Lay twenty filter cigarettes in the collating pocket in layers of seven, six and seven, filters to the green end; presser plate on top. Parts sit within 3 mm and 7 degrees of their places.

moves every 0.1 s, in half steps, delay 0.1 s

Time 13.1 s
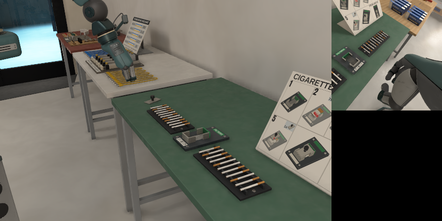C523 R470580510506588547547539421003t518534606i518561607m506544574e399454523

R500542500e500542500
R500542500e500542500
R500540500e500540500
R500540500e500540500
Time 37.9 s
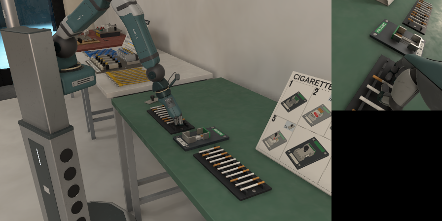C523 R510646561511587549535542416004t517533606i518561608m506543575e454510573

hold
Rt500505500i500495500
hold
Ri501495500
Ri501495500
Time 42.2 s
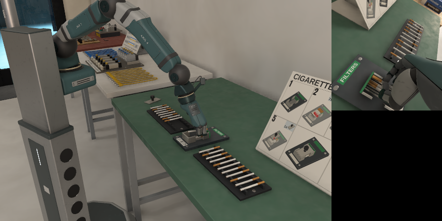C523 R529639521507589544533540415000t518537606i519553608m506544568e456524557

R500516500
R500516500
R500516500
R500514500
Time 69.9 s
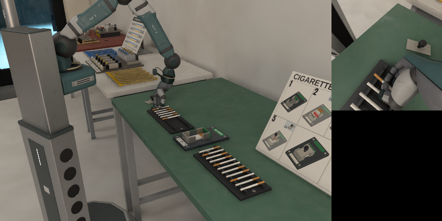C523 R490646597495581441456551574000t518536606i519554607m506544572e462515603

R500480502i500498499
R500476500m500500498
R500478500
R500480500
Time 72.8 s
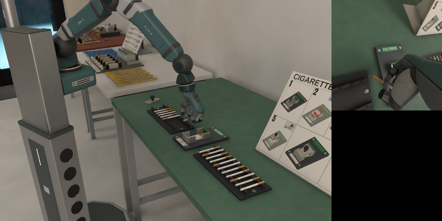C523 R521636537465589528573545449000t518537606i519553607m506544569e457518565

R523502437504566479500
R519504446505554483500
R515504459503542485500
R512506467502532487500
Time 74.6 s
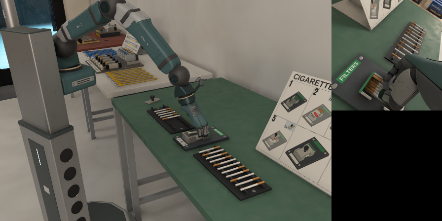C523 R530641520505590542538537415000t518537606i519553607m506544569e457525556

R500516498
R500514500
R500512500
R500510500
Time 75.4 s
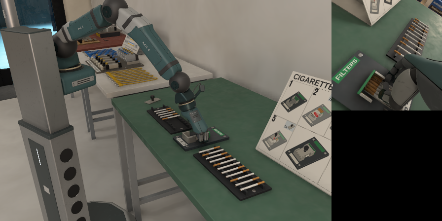C523 R530646520505590542538537415000t518537606i519553607m506544569e458528555

Rt500496501i500503500
Rt500495500i499505500
Rt500498500i499506500m500500502
Ri499505500
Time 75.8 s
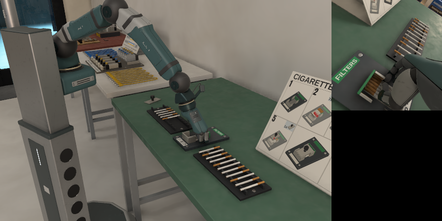C523 R530646520505590542538537415001t518534606i519556607m506544569e458528555

Ri499504500m500500502
Ri499504501
Rm500500501
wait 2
R500496500
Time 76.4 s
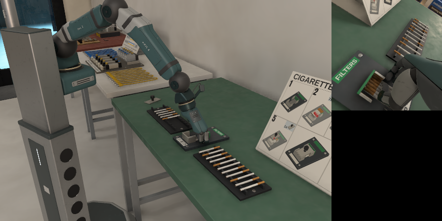C523 R530646520505590542538537415003t518534606i518560607m507544571e458528555

R500492500
R500486500i500500501m500500501
R500480502i500499500m500500502
R500476502
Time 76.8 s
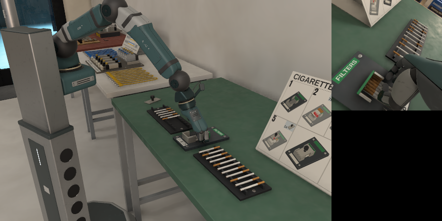C523 R530644520505590542538537415004t518534606i518562608m507544571e458527556

R498472502m500500502
R494472513500502500500i500499500
R487474531502502500500
R472480558504504499500
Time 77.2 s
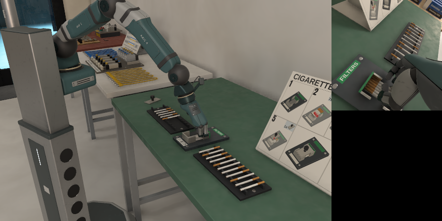C523 R529639521506590542538537415004t518533606i518561608m507543574e456522557

R460484582504506497500
R453488602506504499500
R449494611506504499500
R447500613508504499500
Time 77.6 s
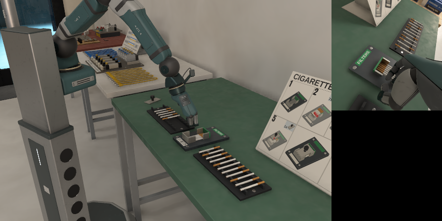C523 R521635538509589545536539415004t518533606i518561608m507543574e452511565

R447504613508502501500
R452508606506500501500
R458512595506500501500
R470518572
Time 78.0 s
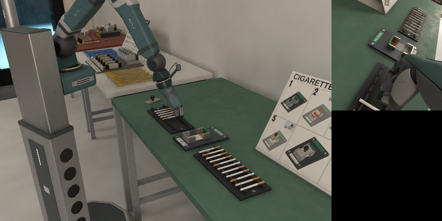C523 R510635561511587549535543417004t518533606i518561608m507543574e448503575

R484522546502498500500
R494520523
R499514508
R500508502
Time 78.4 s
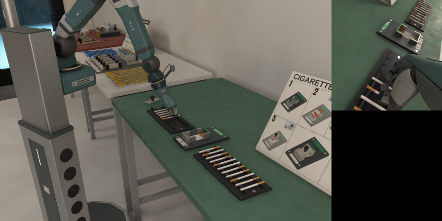C523 R505640572510585551535545418004t518533606i518561608m507543574e450504579

R500504502
R500502500
hold
R500500500
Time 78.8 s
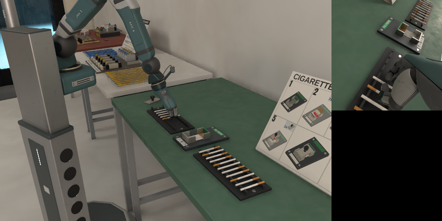C523 R505641572510585551535545418004t518533606i518561608m507543574e451504579

hold
R500502500
R500512500
R500520502
R500522502
R500518500
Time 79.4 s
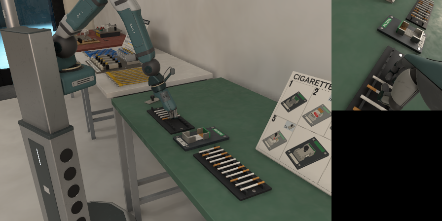C523 R505643572510585551535545418004t518533606i518561608m507543574e452506579

R500512498
R500508500
hold
hold
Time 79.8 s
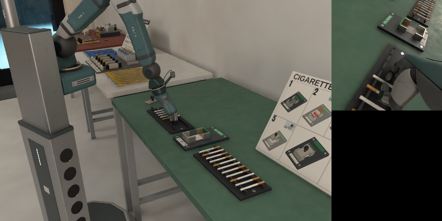C523 R505646572510585551535545418004t518533606i518561608m507543574e454508578

Rt500504500i501495500
hold
Ri501495500
Rt500502500i500495500
Ri500495500
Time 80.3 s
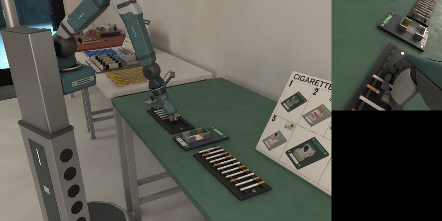C523 R505646572510585551535545418000t518537606i519556608m507543574e454508578

Rt500502500i500500499
Rt500503500i500501499
R500494500t500500499i501497499
R500488500t500500499i501495499m500500498
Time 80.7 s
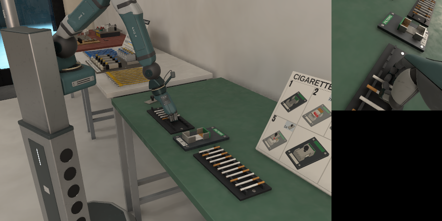C523 R505646573510585551535545418000t518539606i519555608m507544574e454508578

R500482500m500500497
R500476500t500502499m500500497
R500476500i500498499m500500497
R500480500m500500497
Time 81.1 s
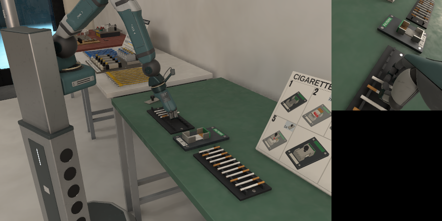C523 R505643572510585551535545418000t518537606i519553608m507544571e452505579

R500486500
R500492500
hold
hold
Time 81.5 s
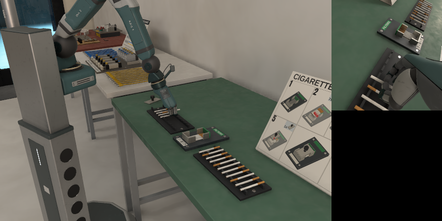C523 R505639572510585551535545418000t518537606i519553608m507544569e450503579

hold
R502498498498496502500
R505494495497488505500
R508494488495478507500
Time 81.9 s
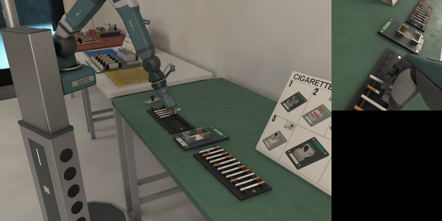C523 R505639572508586551537545418000t518537606i519553609m507544569e450503579

R513494481492466510500
R516494475490452512500
R519494470489440516500
R524496465487428519500
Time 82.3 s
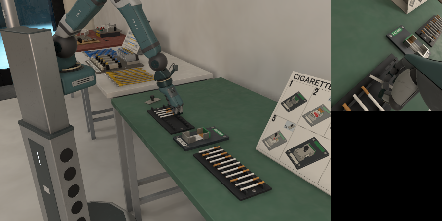C523 R508638566482589542560543433000t518537606i519553608m507544569e451505577

R528496461487416521500
R527496459489408520500
R527498457493404519500
R525498457495402519500
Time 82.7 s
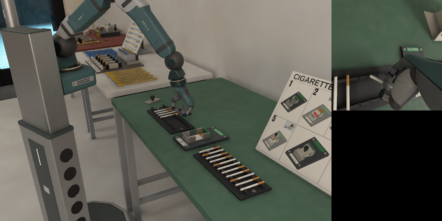C523 R513637556450586510584551480000t518537606i519553609m507544569e457513573

R523498459499402518500
R521500460503400518500
R519500458505400515500
R517500456509402515500
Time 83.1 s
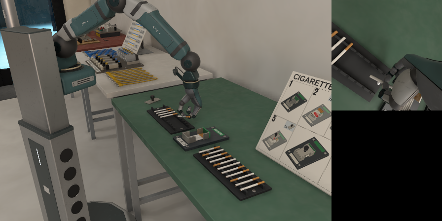C523 R517636547445579475572561534000t518537606i519553609m507544569e461520571

R517500456513404514500
R515500457514406512500
R515500457516410509500
R513500461518420507500
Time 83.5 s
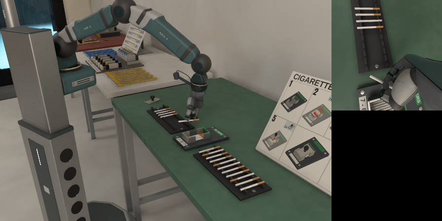C523 R521636536466579449524560576000t518537606i519553609m507544569e465530568

R510502466518432507500
R509502472515446505500
R507502481513460502500
R504504489508474501500
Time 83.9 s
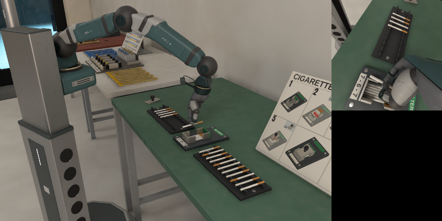C523 R524637528488584448482550585000t518537606i519553609m507544569e467538564

R503506493504484501500
R504508497502492502500
R502510500
R500508500
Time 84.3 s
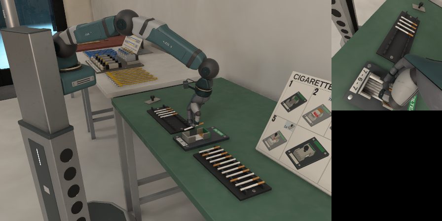C523 R525639527493586450472547584000t518537606i519553609m507544569e467541563

hold
hold
hold
R500508500
R500516500
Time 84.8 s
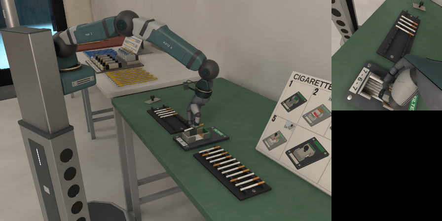C523 R525639527493586449473547584000t518537606i519553609m507544569e468542563

R500518500
R500514502
R498512502
R498512502
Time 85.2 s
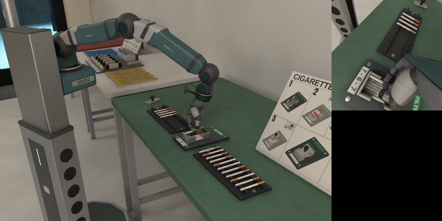C523 R525643527492586449473547584000t518537606i519553609m507544569e468544562

R498510502
R500508502
R500506500
R500504500i500499499
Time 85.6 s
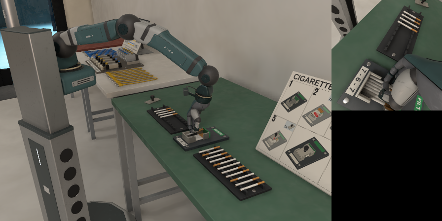C523 R524645527492586449473547584000t518537606i519553609m507544569e468545563

Rt500501500i500499500
Rt500499500i500501500
Rt500496500i500503500
Rt500494500i499506500
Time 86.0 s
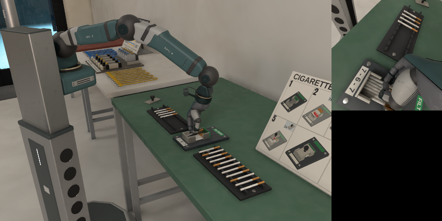C523 R524645527493586449473547584000t518536606i519554609m507544569e468545562

Rt500497500i499507500m500500502
Ri499506499
Rm500500502
Ri499504500m500500502
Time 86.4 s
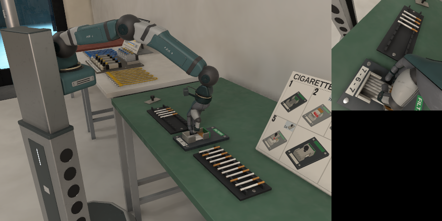C523 R524645527493586449473547584003t518533606i518559607m507544570e468545562

Rm500500502
Rm500500502
Rm499500502
Ri499503501
Ri499503502m500500502
R500498502
R500494502
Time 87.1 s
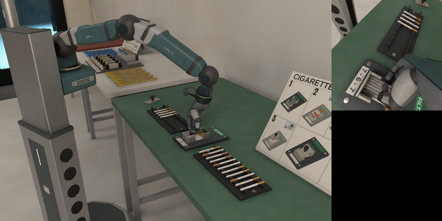C523 R524645527493586449473547584004t518533606i518562608m506543574e468545562

R500488502i500501501
R500482500i500498500
R500478500i500498499
R498476502i500498499
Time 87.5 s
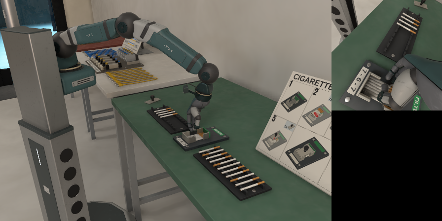C523 R524641527493586449473547584005t518533606i518562609m507543575e468543563

R494482511
R489488520
R481492540
R472494560498500502500
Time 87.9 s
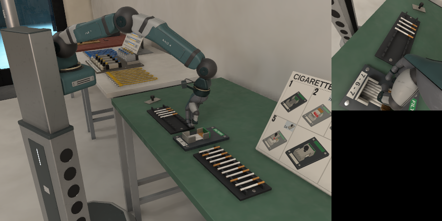C523 R523639531493586449473547584005t518533606i518561608m507543575e467538564

R461494580499498504500
R454494594499498504500
R449496600497496505500
R447498603497494505500
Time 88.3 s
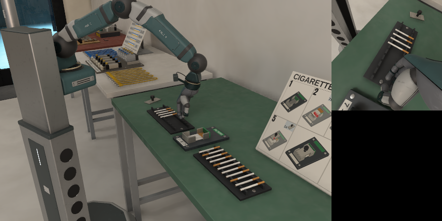C523 R514637549491585447470548582005t518533606i518561608m507543575e465526573

R447500601497492507500
R448500599497492507500
R448502597497490505500
R450504594497488505500
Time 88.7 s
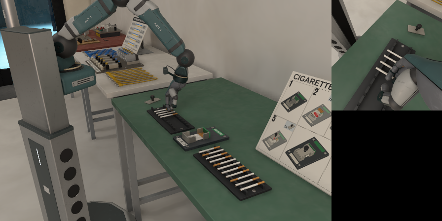C523 R503637573492583445464549579005t518533606i518561608m507543575e462516586

R457504581497490505500
R466506563498492502500
R476506539498492502500
R485508521
